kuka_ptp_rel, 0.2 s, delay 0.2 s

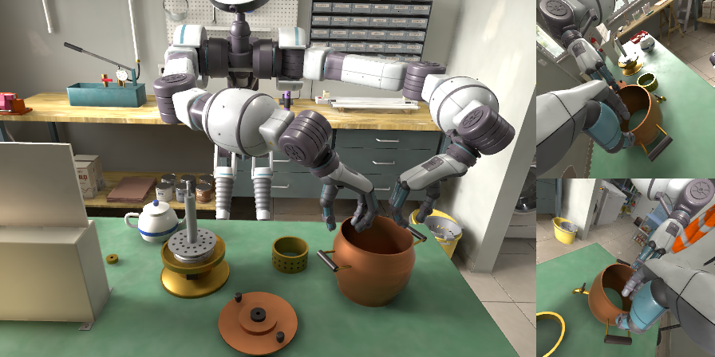R joints 106 -3 -83 47 111 -68 -56, 801 278 1027, 0 1 -100, -18 98 1, 41, tips 21 27 153, 30 88 154, 6 89 154. L joints 108 59 -88 69 124 -76 -76, 772 447 1026, -1 0 -100, -17 99 0, 30, tips 22 -33 153, 30 -83 154, 6 -83 154. Torso joints 485. Base. Camera 1518 79 1482, -90 2 -43, 1 100 2

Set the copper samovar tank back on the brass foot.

R: PTP_REL {A1 -0.68, A2 0.01, A3 -0.08, A4 -0.05, A5 -0.54, A6 0.58, A7 -0.43}
R: GRIP(32.0)
L: PTP_REL {A1 0.33, A2 0.12, A3 -1.99, A4 0.11, A5 1.03, A6 1.50, A7 -1.10}
SET_torso({t1 -2.3})
